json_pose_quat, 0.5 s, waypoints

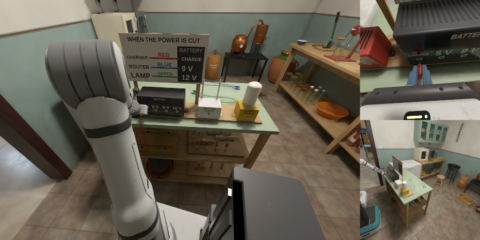R 318 -502 885, 12 -72 -69, -99 -15 -1, 12. Base. Head -75 40. Camera -54 68 1369, 20 -74 -64, -97 -26 0
{"arm": {"position": [0.318, -0.502, 0.885], "rotation": [0.254, 0.697, -0.599, 0.303], "gripper": 0.012}, "base": [0.000, 0.000, 0.000], "head": [-1.308, 0.700]}

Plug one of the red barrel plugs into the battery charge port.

{"arm": {"position": [0.321, -0.519, 0.882], "rotation": [0.255, 0.694, -0.602, 0.302], "gripper": 0.000}, "head": [-1.305, 0.699]}
